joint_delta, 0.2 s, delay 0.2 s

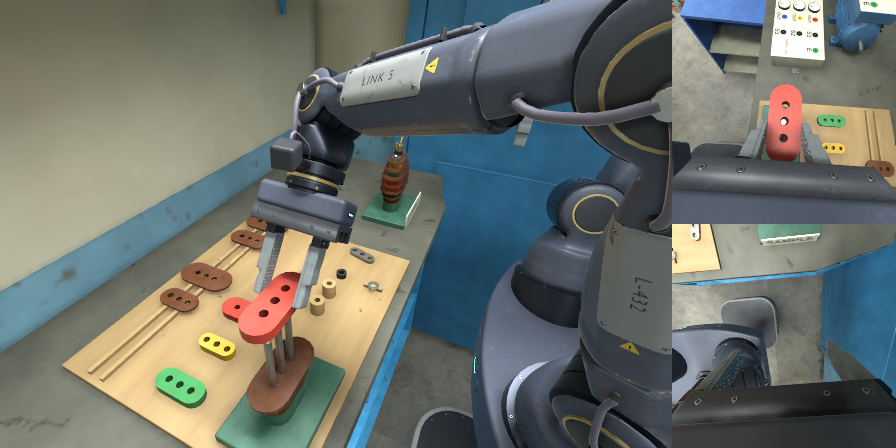R joints -3 -30 -3 113 -22 97 -2, 199 -320 288, 0 0 -100, 0 -100 0, 110. L joints -23 20 -2 97 -50 90 -57, 429 254 236, 1 59 -81, 100 -2 0, 43. Torso joints 500. Base. Camera 250 502 534, 34 -76 -56, -91 -42 2

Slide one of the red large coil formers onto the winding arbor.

L503503499511497486504490 B500500500
